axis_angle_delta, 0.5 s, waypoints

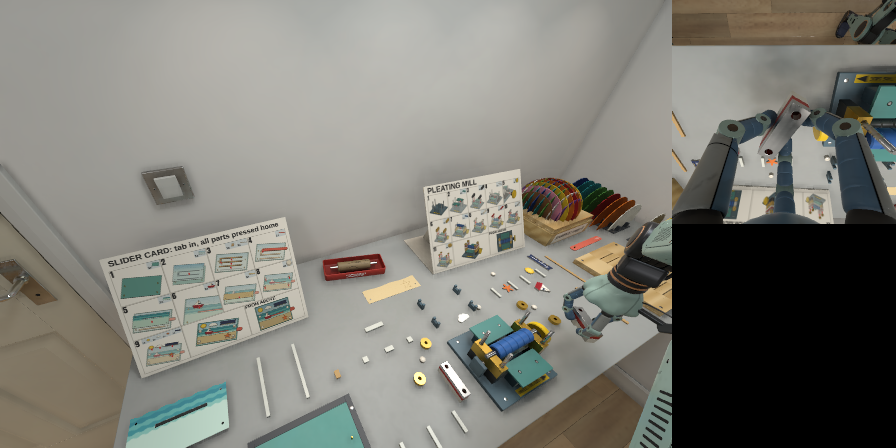R 350 -430 104, 1 -1 -100, 22 98 -1, 28, tips 0 -18 149, 20 14 146, -20 13 147. Base. Camera 62 201 668, 79 -8 -60, -10 -100 0

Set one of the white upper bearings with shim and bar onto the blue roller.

position: 0.2 5.5 6.7; rotation: 0.02 0.02 1.00 15.0; gripper: 1.3; thumb: 0.0 1.0 -0.4; index: -0.1 -0.6 -0.1; middle: 0.1 -0.7 -0.2
base: 0.0 0.0 0.0
